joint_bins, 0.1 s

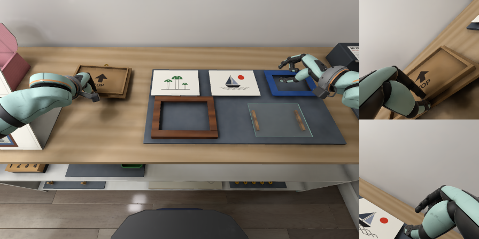R joints 28 85 -24 111 51 -19 66, 581 -323 888, 41 42 -81, 89 0 45, 17, tips 13 19 105, 13 60 105, 5 37 62. L joints 42 68 -35 115 50 -78 88, 573 303 808, 19 2 -98, -97 -14 -20, 0, tips 12 -28 104, 14 -45 106, 5 -37 57. Torso joints 160. Base. Head 0 46. Camera 194 0 1255, 51 0 -86, 0 -100 0

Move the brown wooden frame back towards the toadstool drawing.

128 128 128 128 128 128 128 52 128 128 128 128 128 128 128 128 128 128 128 128 128 128 128 128 0 128 127 127 128 129 127 128 128 128 128 128 128 128 128 128
